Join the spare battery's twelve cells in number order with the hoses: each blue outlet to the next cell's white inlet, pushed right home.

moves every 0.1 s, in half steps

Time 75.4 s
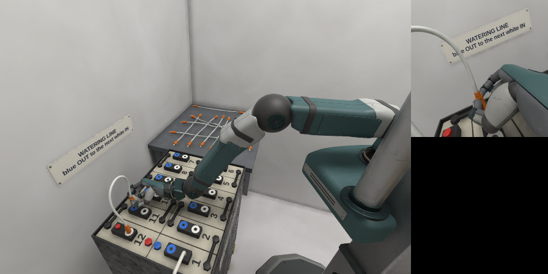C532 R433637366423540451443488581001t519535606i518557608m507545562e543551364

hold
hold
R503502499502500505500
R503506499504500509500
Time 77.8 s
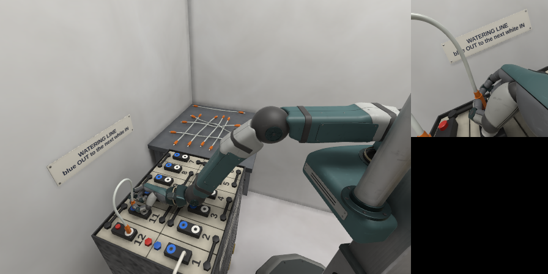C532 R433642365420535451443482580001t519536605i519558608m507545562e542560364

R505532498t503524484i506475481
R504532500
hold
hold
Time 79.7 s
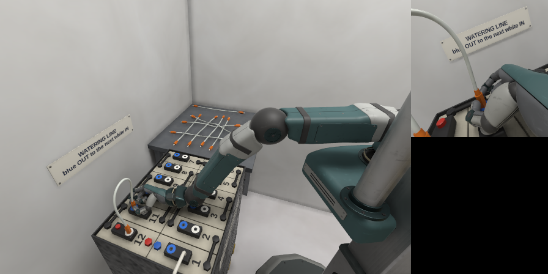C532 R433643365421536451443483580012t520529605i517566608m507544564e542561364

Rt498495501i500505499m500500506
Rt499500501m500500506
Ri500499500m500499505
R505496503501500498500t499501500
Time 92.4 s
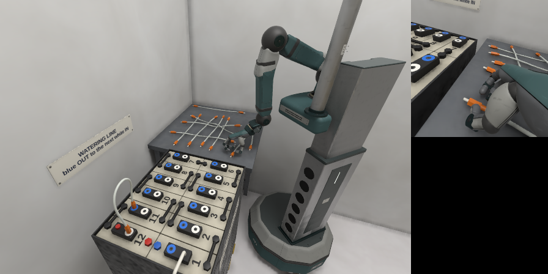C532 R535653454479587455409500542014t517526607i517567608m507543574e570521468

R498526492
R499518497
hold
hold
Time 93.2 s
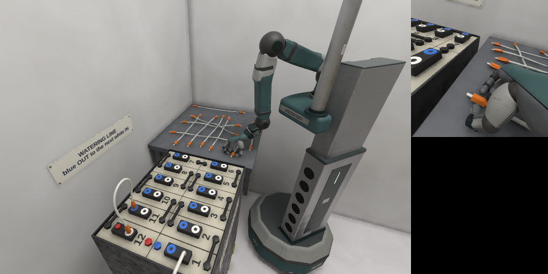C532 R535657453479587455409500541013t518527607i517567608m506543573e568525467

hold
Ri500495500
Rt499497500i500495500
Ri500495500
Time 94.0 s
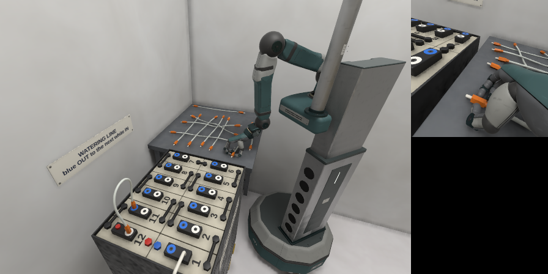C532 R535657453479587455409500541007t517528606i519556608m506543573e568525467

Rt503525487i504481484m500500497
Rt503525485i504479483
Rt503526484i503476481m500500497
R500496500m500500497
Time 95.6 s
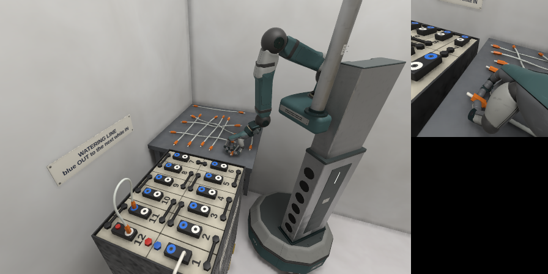C532 R535654454479587455409500542002t518534606i518557609m506545562e570522468

hold
hold
hold
R500512500
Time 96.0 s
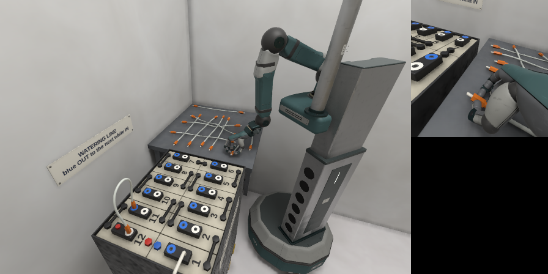C532 R535654453479587455409500541002t518534606i518557609m506545562e570522468

R500520500
R500516500
hold
Rt499511493i503484489
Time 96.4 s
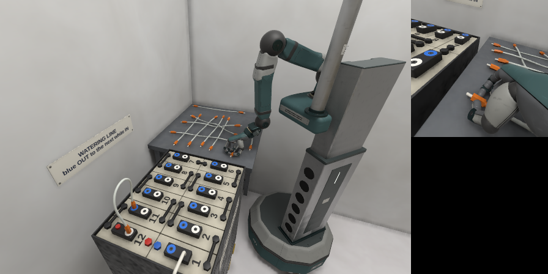C532 R534656453479587455409500541002t519534606i518557609m506545562e569524467

Rt500514492i504482487
R500500500t500517490i505480485 B500500500
hold
hold
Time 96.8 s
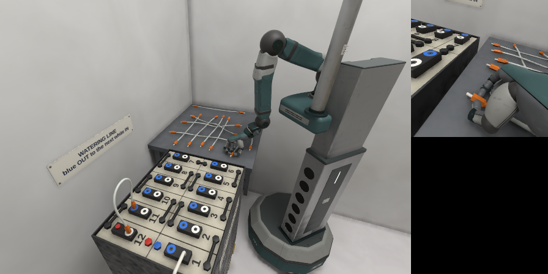C532 R534656454479587455409500541002t519534606i518557609m506545562e569524468

hold
R500500500
hold
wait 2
Rt500516491
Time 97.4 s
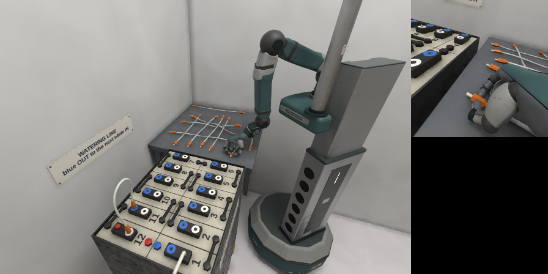C532 R534656454479587455409500542002t519534606i518557609m506545562e569524468

R501502498t500508496i502490494
R501504498t500499500i500500501
R501504498t500497500i500502500
Rt500495501i499504500
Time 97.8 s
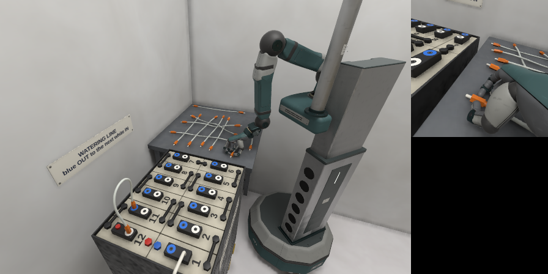C532 R534656454479587455409500542005t519531607i518558609m506545562e569524468

Rt499490501i499512499m500499503
Ri498513498m500499507
Rt499498499i500507499m500498507
Rm500499507
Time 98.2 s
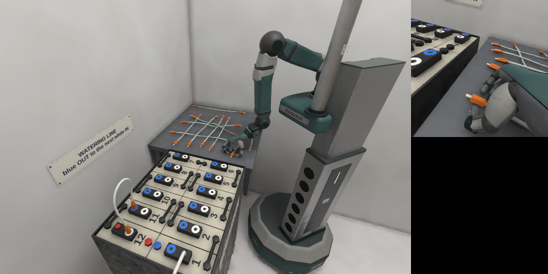C532 R534657454479587455409500542017t518524607i517570608m506543569e569525468

R500488500i500498500m500500505
R500470500m500501504
R500462500
R502464501
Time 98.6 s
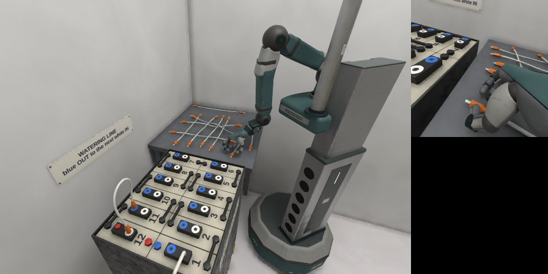C532 R534651454479587455409500542015t518526606i517568608m506543574e571520468

R500476500
hold
hold
hold
hold
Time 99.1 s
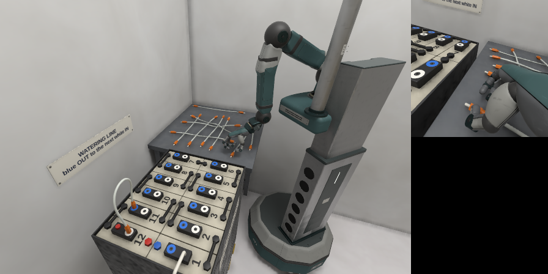C532 R534649454479587455409500542015t518526606i517568608m506543574e573517468

R508488515500504500500
R517476532500508500500
R522476544500510500500
R520488543500510500500
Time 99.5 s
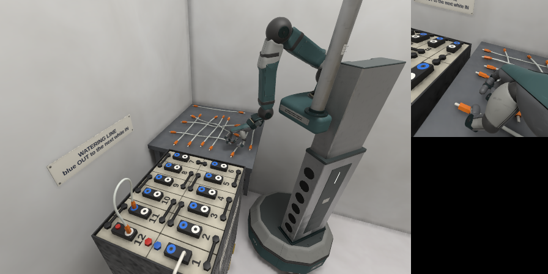C532 R538645460477587456411500546015t518526606i517568608m506543574e574513472

R514508528500508500500
R507520513
R503518504
hold
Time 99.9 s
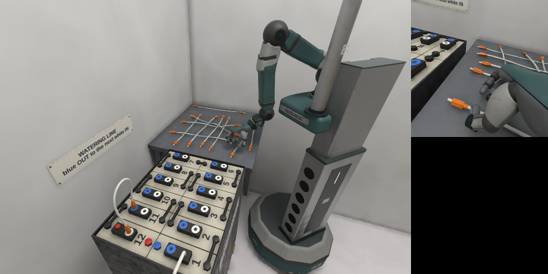C532 R539648463476587456413500549015t518526606i517568608m506543574e572516474

hold
hold
R492506485500496500500
R485512469500492500500
R480522457500490500500
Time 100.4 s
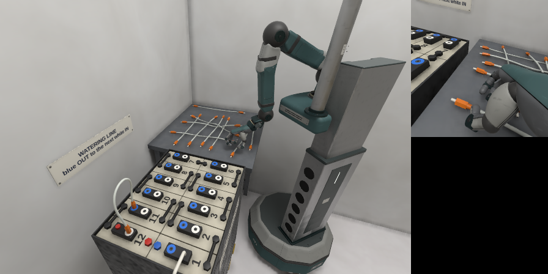C532 R537649460477587456411500546015t518526606i517568608m506543574e572517472

R481526460500490500500
R487532470
R493532483500496500500
R498526492
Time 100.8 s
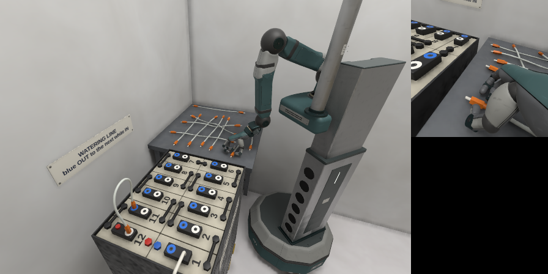C532 R534655453479587455409500542015t518526606i517568608m506543574e569523468

R499516497
R500508500
Rm500500502
hold
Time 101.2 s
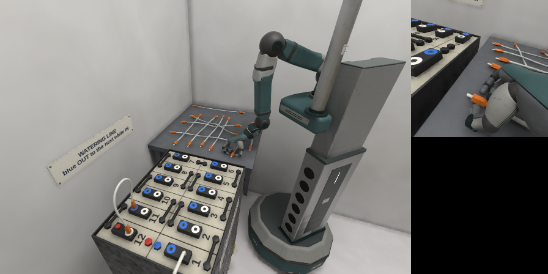C532 R534657453479587455409500541015t518526606i517568608m506543573e568525467

Rt499500500
Rt500505500i501495500
hold
Ri501495500
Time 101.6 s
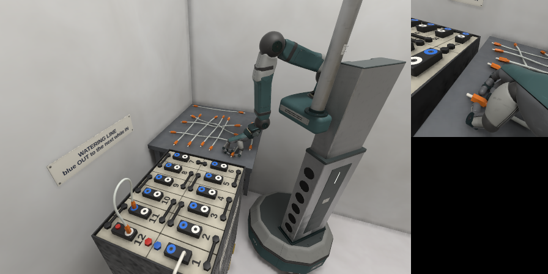C532 R534657453479587455409500541009t518529606i518564608m506543573e568525467

Ri500495500
Rt499497500i500495500
Ri500495500
Ri500495500
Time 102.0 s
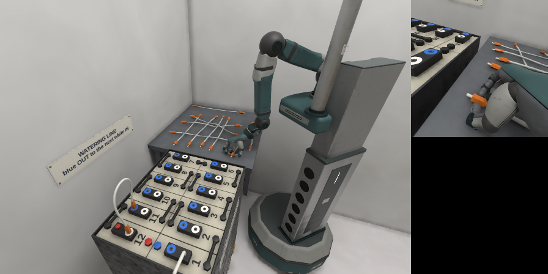C532 R534657453479587455409500541008t518528606i518559608m506543573e568525467

Ri501495500
Ri500499500
Rt501510497i502492495m500500499
Rt502520491i504484488m500500497
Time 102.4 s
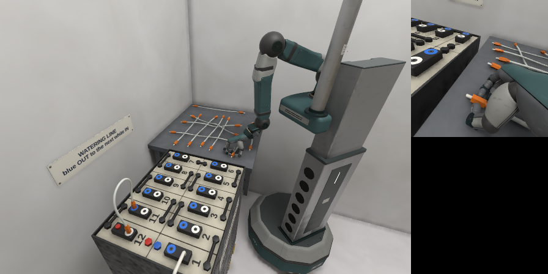C532 R534657453480587455409500541005t518529606i519555607m506544573e568525467

Rt503527486i505479483
Rm500500497
R500496500t502526485i505477484m500500497
R500490500t502525484m500500497
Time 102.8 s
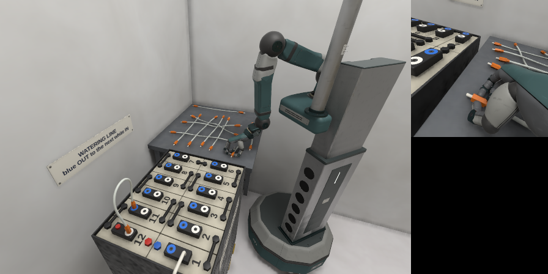C532 R534657453480587455409500541002t518533607i519556607m506544569e568525467

R500484500t502523485i505477484m500500497
R500482500t502519487i504480485m500500497
R500488500t502515490i504483488m500500497
Rt502511493i503486492m500500497
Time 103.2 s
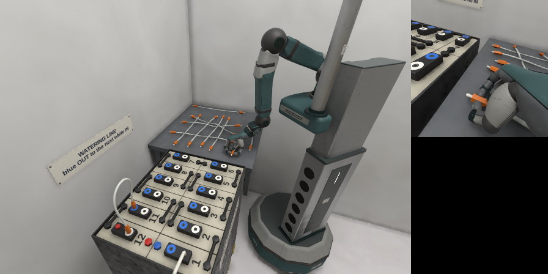C532 R534654453479587455409500541002t518533607i519556608m506544566e570522467

Rt501510493i502487492m500500497
Rt501510493
R502498501
R500490500503496506500m500501499
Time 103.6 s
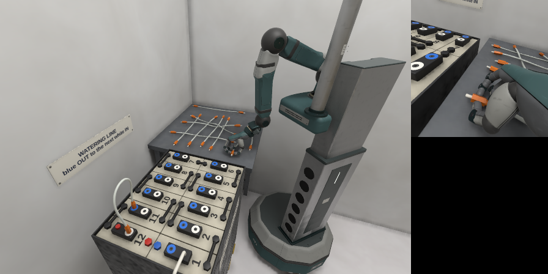C532 R534654453479587455409500541002t517533607i521556608m506544563e570522467

R496480500509490512500
R494470499516484518500
R492464498520480522500
R492462498521480525500
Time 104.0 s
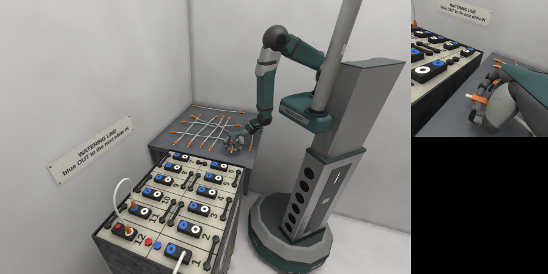C532 R533648453473588462406483529002t517533607i521556608m506545563e571520467

R489462499522480526500
R491462500524482527500
R492462502524482527500
R489464503524484527500
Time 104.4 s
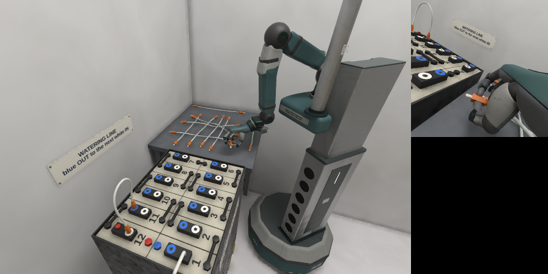C532 R530640454460588473408462512002t517533607i521556608m506545563e572517467

R488464505527486526500
R490466506527486526500t503510493i500487493
R490466506527488526500
R490468506527490526500
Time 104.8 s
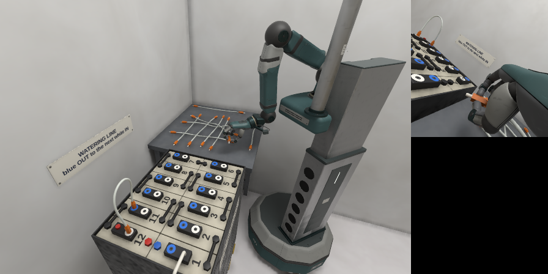C532 R527632456446583485416445495003t518533607i520556608m506545563e573516468

R489468508526490528500
R489468508529492527500
R489468508529492527500
R487468507529494527500
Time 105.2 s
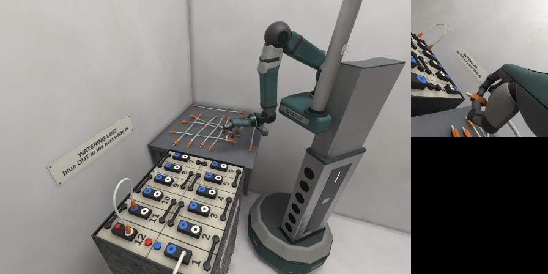C532 R525625458432573497429433478003t519533607i520556608m506545563e572517468

R490468506529494527500t501513491i502485491
R489468508529496527500t502516489i503482488
R489468508530498528500t502519487i504480486
R487470507530498528500t502521486i505479485
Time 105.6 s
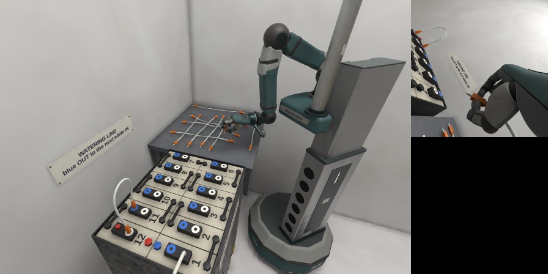C532 R522618460419558510443427461002t520533607i519556608m506545563e572518468

R487468507529500527500t502523484i506477483
R487462511529502527500t502524482i506476481
R489450517529504527500
R488432526530508525500t501520486i505478485
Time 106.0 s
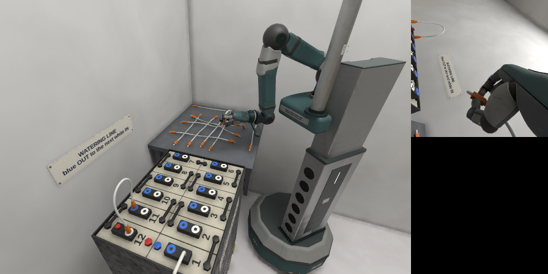C532 R519609463410539522456427447001t522535605i519556608m506545563e571519469

R486416534526510523500t499516490i504481488m500501498
R487404541524512520500t498511493i503484491
R486400542519512515500t498508494i503487492
R474400531515510510500t498510494i503485491m500500501
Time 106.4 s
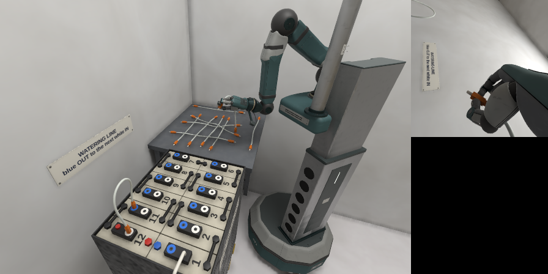C532 R516589471409523534460431440002t521534606i518556609m506546561e579507473

R457404516512506507500t498513492i504483489
R435424490510502503500t498516490i504481487
R417448464507496499500t499519487i505479484
R407474445506492497500t500521486i506477482
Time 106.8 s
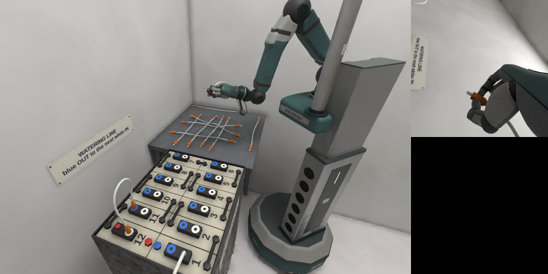C532 R501574468409519536461434435002t520534606i518556608m506546562e589496474

R407490436504490493500t500523484i506475480
R419500436502490492500
R435500444501492494500
R453502456502494496500
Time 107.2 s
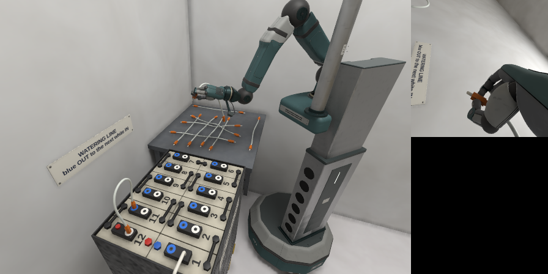C532 R485574457408522531462437432002t520534606i518556608m506546562e587499470

R468502471502496496500
R484502482
hold
hold
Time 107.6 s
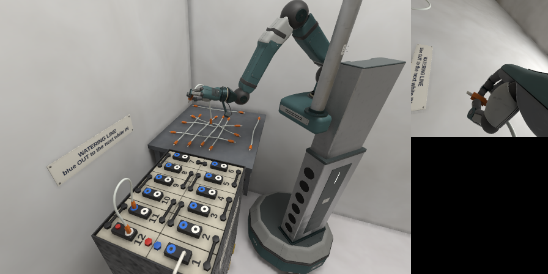C532 R482574454407523530462438431002t520534606i518556608m506546562e585500469

hold
R500500500
hold
B500500496
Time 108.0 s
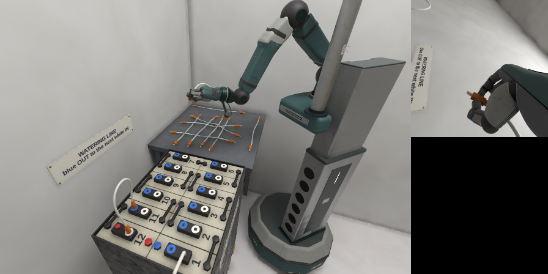C532 R482574454407523530462438431002t520534606i518556608m506546562e585500469

B500500484
B500500467
R501500503 B500500451
R500500504 B500500438
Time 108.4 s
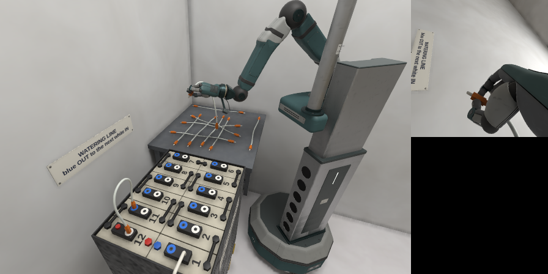C532 R482574471411523539455438435002t520534606i518556608m506546562e586500474

B500500430
B500500427
Rt500521485i506476480 B500500430
Rt499517489i505478484m500500499 B500500437
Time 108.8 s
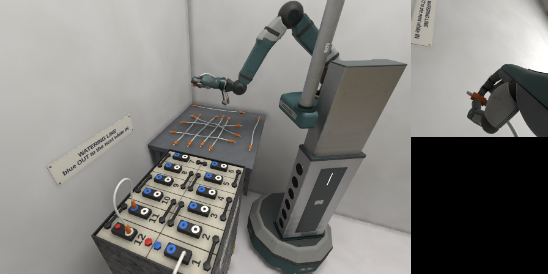C532 R486574505421523556443438446002t520534606i518556608m506546562e589500487

Rt498513491i504481487m500500498 B500500448
Rt497509494i503485490 B500500463
R501500498t497508494i503486491m500499500 B500500480
Rm500500501 B497500495
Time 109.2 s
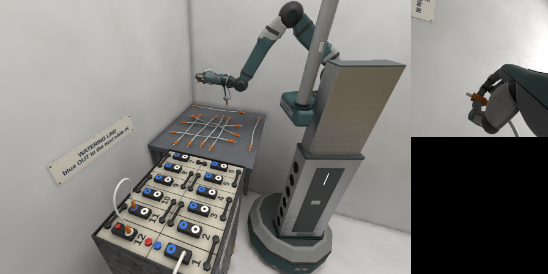C532 R491574520426523563439438451002t518534606i519556608m506545561e592500494

R500500496 B490500503
R499498497 B480500506
B470500508
B460500510
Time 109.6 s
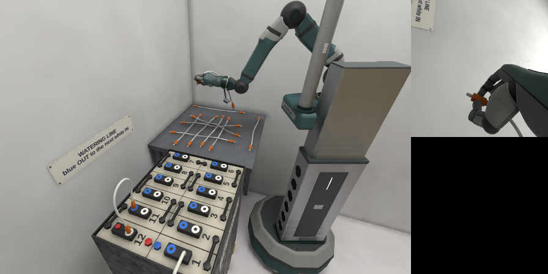C532 R490574509425523562439438450003t518534606i519556608m506546561e591500486

B451499511
B443499513
Rm500499501 B438499513
B433499513
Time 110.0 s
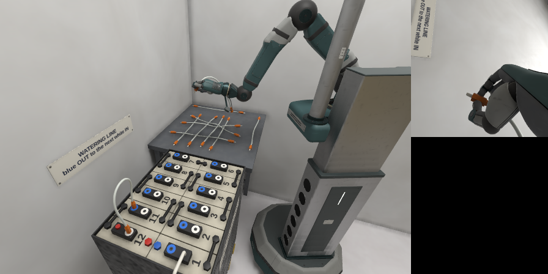C532 R488574479423523560441438448002t518534606i519556608m506545562e590500462

B429499514
B427499515
B427499515
B429499515
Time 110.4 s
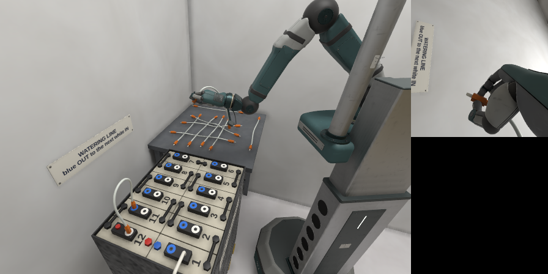C532 R487574442421523556443438446002t518534606i519556608m506545562e590500430

B431499514
B436499513
B442499511
B449499510
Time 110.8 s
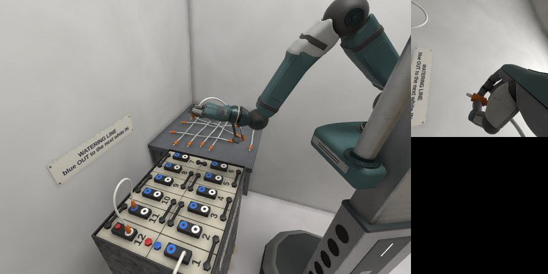C532 R488574410419523553445438443002t518534606i519556608m506545562e591500400

B457500508
B466500506
R502500501t499511493i503485490 B476500505
Rt499509494i503486491 B486500504
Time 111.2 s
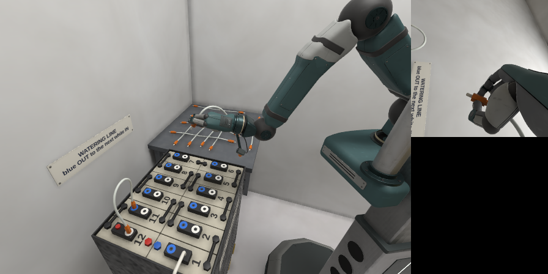C532 R489574395418523552446438442002t517534606i519556608m506545562e593500384

hold
Rt500511493i503485491
hold
Rt500509494i503486492
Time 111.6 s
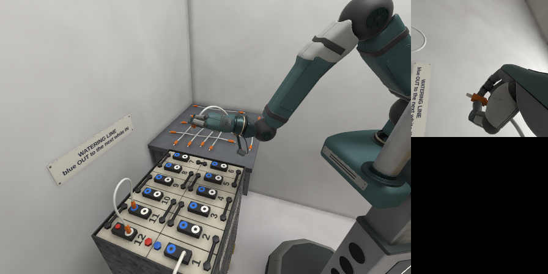C532 R489574394418523552446438443002t517533607i519556608m506545562e593500383

hold
hold
hold
Rt500510493i503485491
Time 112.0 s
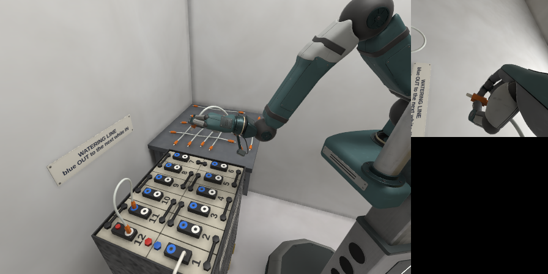C532 R489574394418523552446438442002t517533607i519556608m506545562e593500383

Rt501513491i504483488
R495500497t501516489i505481486
R483502489500498500500t501519487i505479484
R465508476501496498500t501521486i505477482
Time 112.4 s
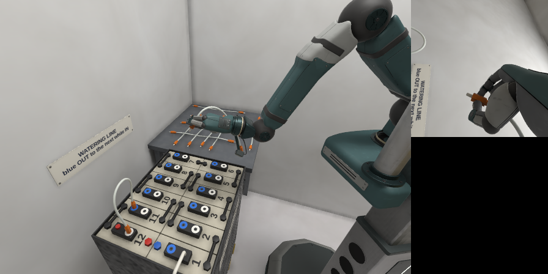C532 R487574393417523551447438442002t517534606i519556608m506545562e592501383

R445512463499494497500t502523484i506475480
R428514452499492497500
R415516443499490497500
R409518437499490497500
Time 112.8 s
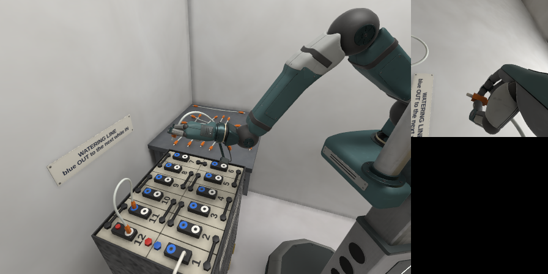C532 R471578383415525546449439439001t517534606i519556608m506545562e586508380

R406520433499490497500
R406522433500490496500
R406528433500490496500
R413542439500492496500
